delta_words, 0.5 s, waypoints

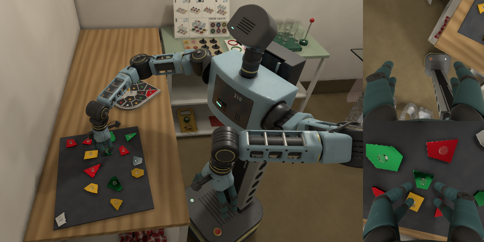R -313 951 785, -6 100 -4, 61 0 -80, 41, tips 19 -28 131, 19 28 131, -19 28 131, -19 -28 131. L 122 710 426, 0 100 0, -59 0 81, 112, tips 19 66 131, 19 -66 131, -19 -66 131, -19 66 131. Base. Camera 995, 3 70 72, 100 -4 0

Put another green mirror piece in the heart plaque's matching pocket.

R left 1 down 11 away 2 close 13t500508500i500491500m500492500r500510499 L right 0 tipaway 0
